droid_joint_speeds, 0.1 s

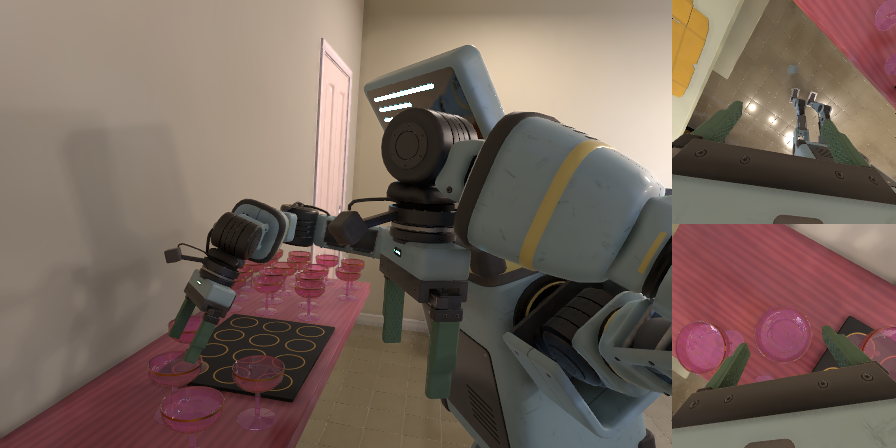R joints 117 25 -90 92 77 -76 50, 587 -63 131, 42 14 -90, 34 -94 1, 101. L joints 157 67 -102 121 -56 108 -122, 325 317 272, 0 0 -100, 0 -100 0, 110. Torso joints 466. Base. Camera 504 718 465, -22 -96 -14, -97 22 6

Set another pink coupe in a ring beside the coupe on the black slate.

[-0.13, -0.12, -0.05, -0.20, -0.10, 0.11, -0.05, 0.08, -0.01, 0.00, 0.00, -0.01, -0.01, 0.00, -0.01, 0.00, 0.000, 0.000, 0.000, 0.00]
